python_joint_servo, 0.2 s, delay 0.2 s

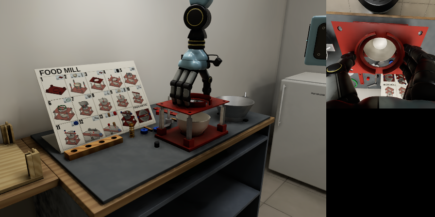R joints 18 38 6 132 -23 10 -64, 512 -103 168, 1 0 -100, 29 96 0, 128, tips 0 -78 176, 30 66 178, 0 73 178, -30 67 178. Torso joints 687. Base. Camera 175 722 393, 47 -83 -29, -87 -50 0
arm.servo_j([0.322, 0.669, 0.108, 2.310, -0.397, 0.167, -1.119])
arm.gripper.move(0.128)
arm.move_thumb(0.000, -0.078, 0.176)
arm.move_index(0.030, 0.066, 0.178)
arm.move_middle(0.000, 0.073, 0.178)
arm.move_ring(-0.030, 0.067, 0.178)
torso.move(0.687)
base.move(0.000, 0.000, 0.000)

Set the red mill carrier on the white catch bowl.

arm.servo_j([0.310, 0.688, 0.095, 2.308, -0.401, 0.148, -1.113])
arm.gripper.move(0.113)
arm.move_thumb(0.000, -0.054, 0.178)
arm.move_index(0.030, 0.052, 0.179)
arm.move_middle(0.000, 0.059, 0.180)
arm.move_ring(-0.030, 0.053, 0.179)
